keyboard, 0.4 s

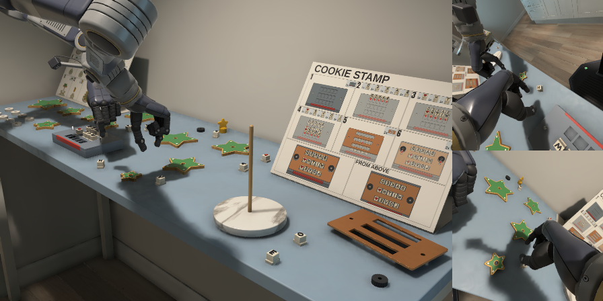R -183 385 1105, 1 100 0, 72 -1 70, 13, tips 15 27 125, 15 67 125, 7 43 74, -10 40 66, -22 40 59. L -332 386 1218, 0 100 0, -41 0 91, 21, tips 15 -22 125, 15 -72 125, 7 -44 74, -10 -40 66, -21 -39 60. Base. Camera 473, 0 34 94, 100 0 0

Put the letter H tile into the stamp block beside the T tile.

R> d1 s1 L> d9 f42 s45 e19
